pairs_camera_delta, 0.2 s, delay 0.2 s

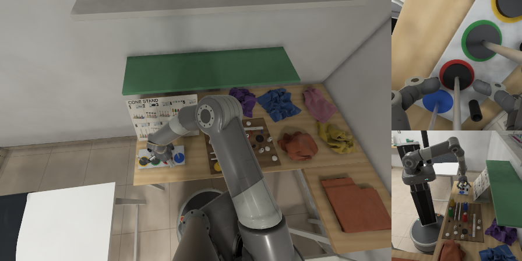R -183 174 955, -1 44 90, -59 -73 35, 52, tips 0 -38 161, 30 112 167, 0 37 164, -30 111 168. Base. Head 59 64. Camera 977, 0 -44 -90

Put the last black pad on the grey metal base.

position x=+36 y=-21 z=-32 rotation rx=-0.7 ry=+0.8 rz=+2.7 grip=+1 thumb thumb_x=+0 thumb_y=+0 thumb_z=+0 index index_x=+0 index_y=+12 index_z=-10 middle middle_x=+0 middle_y=+1 middle_z=+0 ring ring_x=+0 ring_y=+13 ring_z=-10 | base forward=+0 left=+0 turn_left=+0.0 | head pan=-0.2 tilt=+0.0
